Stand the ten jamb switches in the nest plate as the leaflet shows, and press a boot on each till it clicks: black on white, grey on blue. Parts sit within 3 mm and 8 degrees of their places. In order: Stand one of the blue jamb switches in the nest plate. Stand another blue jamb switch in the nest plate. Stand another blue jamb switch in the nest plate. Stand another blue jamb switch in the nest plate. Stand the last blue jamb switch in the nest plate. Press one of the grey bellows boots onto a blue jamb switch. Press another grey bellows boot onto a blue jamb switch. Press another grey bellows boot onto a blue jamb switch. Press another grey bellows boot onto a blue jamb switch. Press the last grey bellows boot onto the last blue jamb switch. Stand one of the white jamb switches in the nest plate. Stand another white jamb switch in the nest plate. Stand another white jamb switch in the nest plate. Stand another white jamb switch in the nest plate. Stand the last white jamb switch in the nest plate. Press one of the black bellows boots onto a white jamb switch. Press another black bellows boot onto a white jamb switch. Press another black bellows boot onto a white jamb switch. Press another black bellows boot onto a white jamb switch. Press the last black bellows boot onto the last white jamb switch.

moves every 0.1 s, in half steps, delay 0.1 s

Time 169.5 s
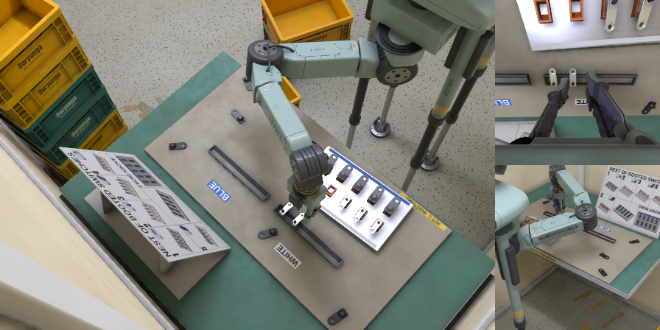C564 R507819370497600494570498429029e486778459

R485550491501502503500
R499542495501500503500
R501530498
R500516500
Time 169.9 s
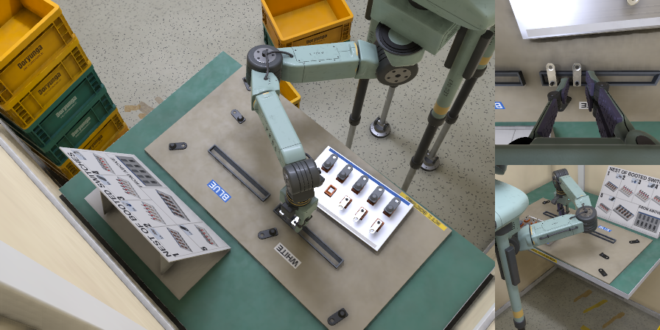C564 R504829368495600496570500428029e485782458

R500504500
hold
hold
R500500500500500500479
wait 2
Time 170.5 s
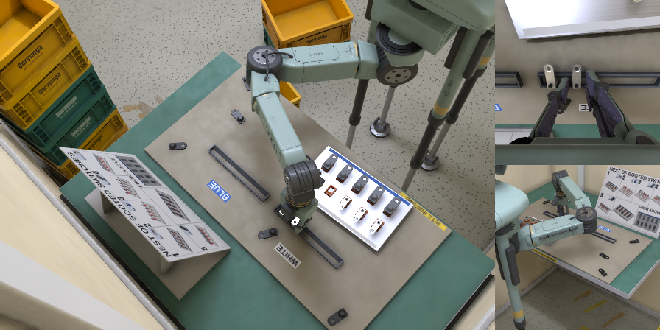C564 R504830368495600495570500428029e485783458

hold
hold
hold
hold
